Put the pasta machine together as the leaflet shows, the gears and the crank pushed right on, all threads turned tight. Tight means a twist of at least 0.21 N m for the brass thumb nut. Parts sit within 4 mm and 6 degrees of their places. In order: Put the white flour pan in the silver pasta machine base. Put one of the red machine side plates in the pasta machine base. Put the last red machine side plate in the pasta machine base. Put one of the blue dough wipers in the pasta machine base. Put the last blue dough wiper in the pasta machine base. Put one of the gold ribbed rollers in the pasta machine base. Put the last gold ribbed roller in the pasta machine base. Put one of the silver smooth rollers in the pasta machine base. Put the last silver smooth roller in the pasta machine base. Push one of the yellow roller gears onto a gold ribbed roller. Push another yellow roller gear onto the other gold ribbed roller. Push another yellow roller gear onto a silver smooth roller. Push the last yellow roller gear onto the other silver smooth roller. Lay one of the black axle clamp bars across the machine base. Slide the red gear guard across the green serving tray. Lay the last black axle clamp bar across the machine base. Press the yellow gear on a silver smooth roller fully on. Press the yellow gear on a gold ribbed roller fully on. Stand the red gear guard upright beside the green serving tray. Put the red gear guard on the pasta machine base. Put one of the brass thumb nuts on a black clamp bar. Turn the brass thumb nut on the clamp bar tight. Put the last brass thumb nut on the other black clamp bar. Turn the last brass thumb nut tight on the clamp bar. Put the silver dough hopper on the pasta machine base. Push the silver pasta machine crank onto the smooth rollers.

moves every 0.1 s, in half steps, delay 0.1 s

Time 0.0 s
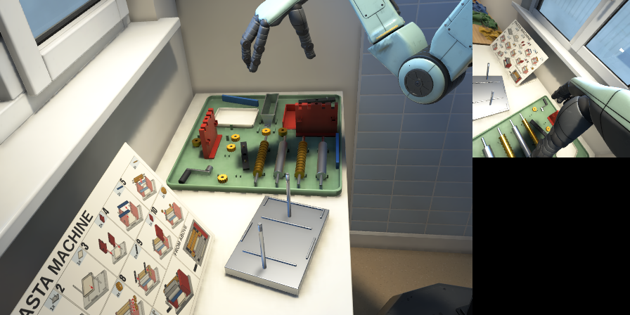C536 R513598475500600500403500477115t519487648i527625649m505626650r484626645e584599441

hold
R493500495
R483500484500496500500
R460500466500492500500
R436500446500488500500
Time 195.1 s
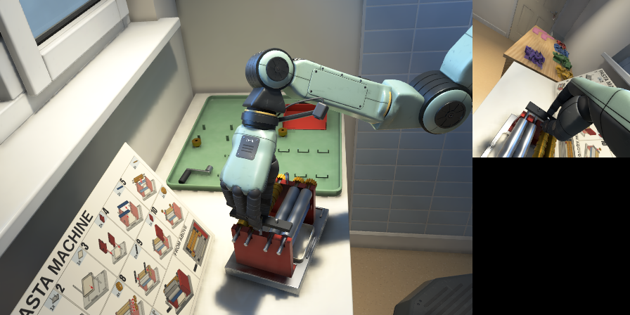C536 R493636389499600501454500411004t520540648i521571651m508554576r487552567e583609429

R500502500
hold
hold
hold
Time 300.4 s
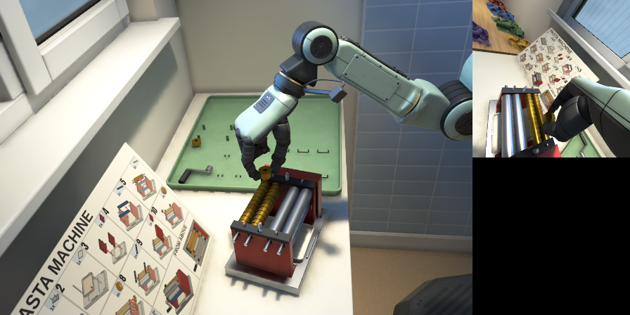C536 R497631411499600500407499463009t519538648i521577650m508554576r486552568e597618433

R483500389499502502500
R487508417
R492516445499502502500
R495514474
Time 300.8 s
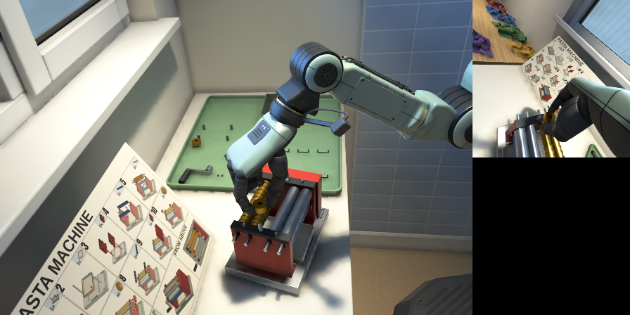C536 R494632392498600500407498464009t519538648i521577650m508554576r486552568e595616426

R500510496
R502506501
R502504501
hold
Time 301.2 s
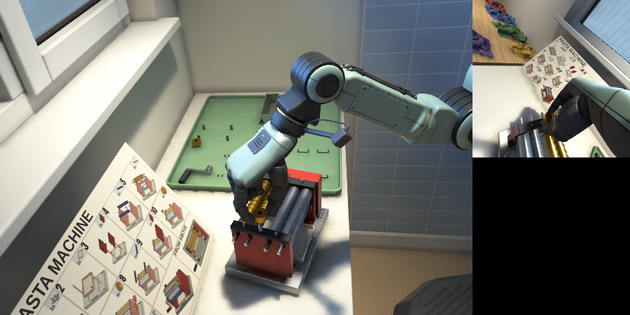C536 R494634390498600500406498465009t519538648i521577650m508554576r486552568e596617425

hold
hold
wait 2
R497502501
hold
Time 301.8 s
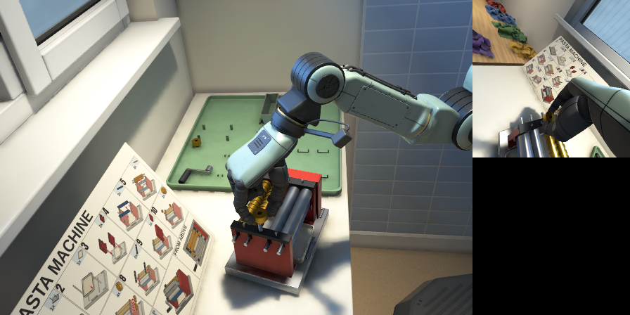C536 R494635390498600500406498465009t519538648i521577650m508554576r486552568e596617425

R497502501t503513496
R497502501501500498500
hold
R500502500
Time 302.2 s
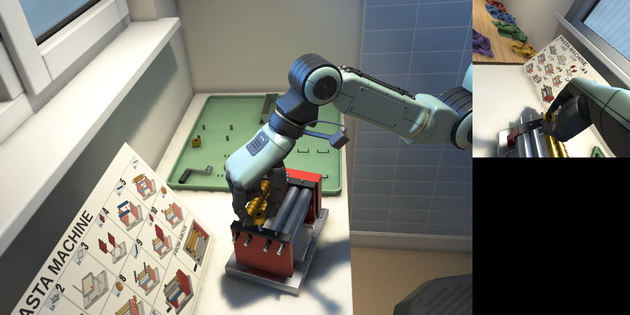C536 R493635391499600500406499465009t520537648i521577650m508554576r486552568e596616425

hold
hold
hold
R502500501499500502500
R504502500500500504500
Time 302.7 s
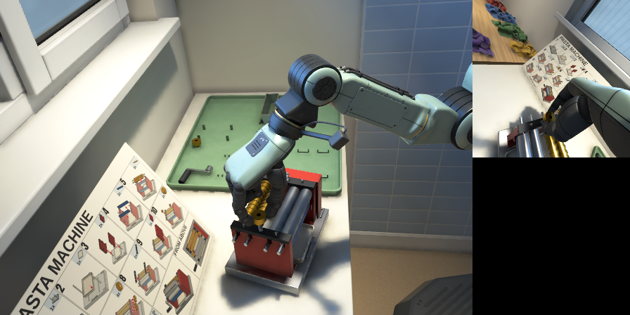C536 R493636391498600500406498465009t520537648i521577650m508554576r486552568e596616425

R504504500500500504500
R503508499
R500510500
R500512500
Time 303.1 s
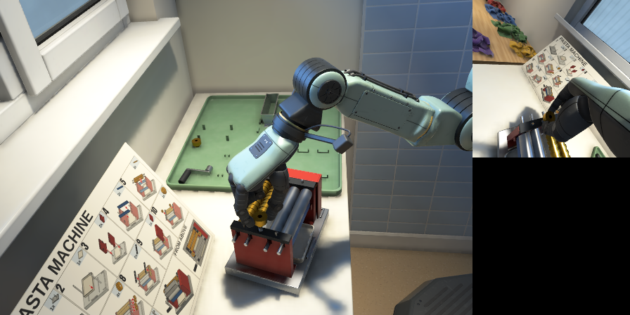C536 R494637390496600500407496465009t520537648i521577650m508554576r486552568e598617425

R500512500
R500510500
R502506501
hold
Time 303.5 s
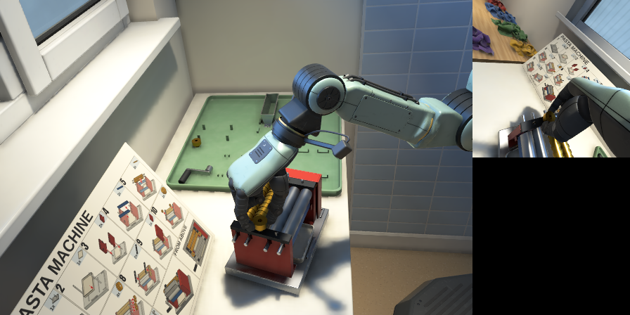C536 R493639391496600500407496465009t520538648i521577650m508554576r486552568e598618425

hold
R500502500t501506498i501493498
Rt500499500i500499500
R502500501i500501500
hold
